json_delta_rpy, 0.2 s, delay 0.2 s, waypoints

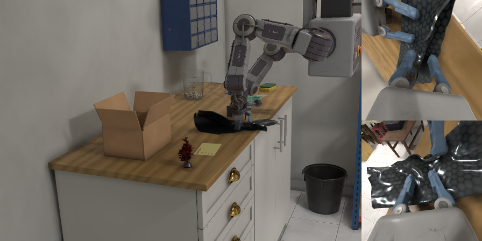R 346 82 21, -39 81 -45, 90 43 0, 27. L 357 152 37, 25 -55 -80, -34 72 -61, 26. Base. Camera -221 1909 592, 41 -87 -28, -91 -42 -5

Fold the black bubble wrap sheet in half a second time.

{"right": {"position": {"x": -1.2, "y": -0.4, "z": -3.0}, "rotation": {"roll": -0.4, "pitch": 0.1, "yaw": 0.0}}, "left": {"position": {"x": 0.7, "y": 33.6, "z": 41.7}, "rotation": {"roll": 5.9, "pitch": 4.1, "yaw": 11.2}, "grip": 0.56}, "base": {"forward": 0.0, "left": -0.6, "turn_left": 0.0}}
